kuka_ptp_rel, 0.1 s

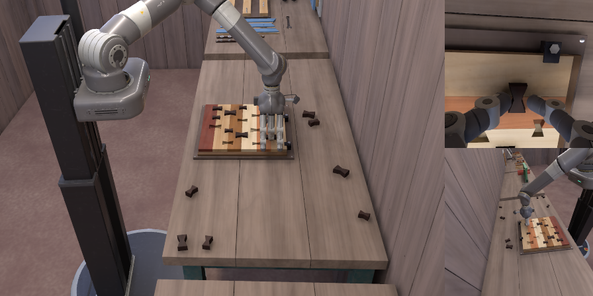R joints -53 72 -50 98 53 55 52, 590 133 57, 0 -8 -100, -9 -99 8, 19, tips 0 -22 175, 30 108 170, 0 20 178, -30 105 171. Torso joints 957. Base. Camera 419 -1309 1077, -1 80 -60, 100 -2 -4

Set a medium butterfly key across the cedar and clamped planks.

PTP_REL {A1 -0.04, A2 -0.55, A3 -0.20, A4 0.47, A5 -0.31, A6 0.10, A7 -0.21}
GRIP(25.5)
SET_thumb({thumb_x 0.0, thumb_y -1.3, thumb_z 0.2})
SET_index({index_x 0.0, index_y 2.6, index_z -2.6})
SET_ring({ring_x 0.0, ring_y 6.9, ring_z -4.8})
